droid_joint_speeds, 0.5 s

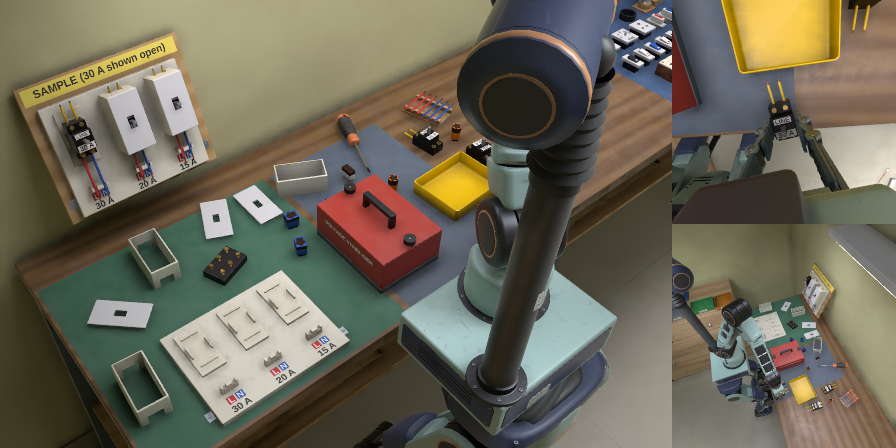R joints 26 25 -30 135 28 26 -91, 231 -267 872, 0 0 -100, 20 -98 0, 35. Torso joints 365. Base. Camera -394 689 1920, 55 -44 -71, -62 -79 1

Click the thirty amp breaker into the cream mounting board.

[-0.64, -0.55, -0.35, -0.07, -0.67, 0.51, 0.91, 1.00, 0.000, 0.000, 0.000, 0.000]
